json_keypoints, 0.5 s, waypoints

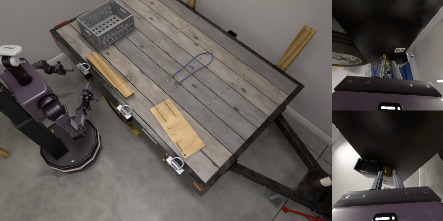R 419 132 630, 69 69 20, 28 -1 -96, 28. L 389 355 640, 69 -72 11, -14 1 99, 18. Base. Camera 83 -1109 2246, 35 33 -88, 73 -68 4
{"right": {"points": [336.2, 48.8, 606.3, 412.5, 132.5, 653.0, 426.2, 131.9, 606.7]}, "left": {"points": [306.1, 440.5, 627.2, 386.3, 354.8, 658.7, 391.6, 354.3, 621.0]}, "base": [0.0, 0.0, 0.000]}

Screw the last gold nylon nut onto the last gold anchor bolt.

{"right": {"points": [351.5, 62.1, 610.6, 428.4, 145.2, 657.1, 441.9, 144.7, 610.6]}, "left": {"points": [339.2, 432.8, 666.8, 422.3, 346.4, 656.0, 417.4, 346.4, 636.6]}, "base": [0.0, -0.1, 0.000]}
